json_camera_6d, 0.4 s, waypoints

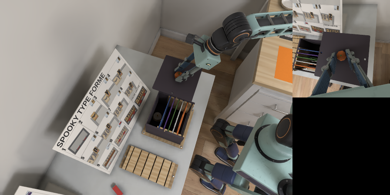R 138 -97 808, -45 37 81, -1 -91 41, 32. Base. Camera 892, -1 -40 -91
{"arm": {"position": [0.138, -0.097, 0.808], "rotation": [-0.894, -0.174, -0.414, -0.013, -0.911, 0.411], "gripper": 0.032}, "base": [0.000, 0.000, 0.000]}

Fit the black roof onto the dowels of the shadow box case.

{"arm": {"position": [0.114, -0.008, 0.770], "rotation": [-0.893, -0.174, -0.416, -0.016, -0.909, 0.416], "gripper": 0.000}, "base": [0.000, 0.000, 0.000]}
